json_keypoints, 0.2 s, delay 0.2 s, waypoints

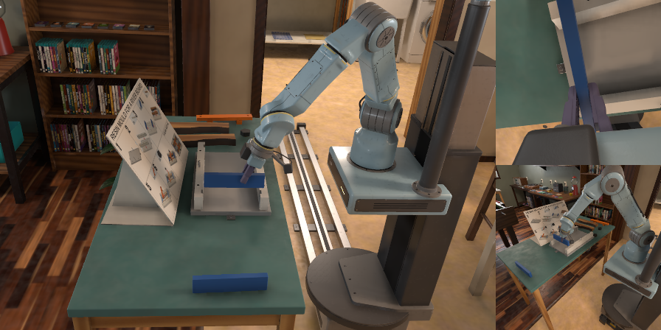R 514 270 905, 39 1 -92, 0 -100 0, 14. Base. Camera 598 1338 1555, -7 -87 -49, -100 6 5
{"arm": {"points": [466.5, 269.6, 1014.8, 513.7, 287.4, 904.6, 513.9, 253.2, 904.5]}, "base": [0.0, 0.0, 0.000]}

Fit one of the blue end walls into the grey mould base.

{"arm": {"points": [470.4, 271.4, 1012.7, 517.9, 285.3, 902.6, 518.0, 258.8, 902.5]}, "base": [0.0, -0.6, 0.000]}
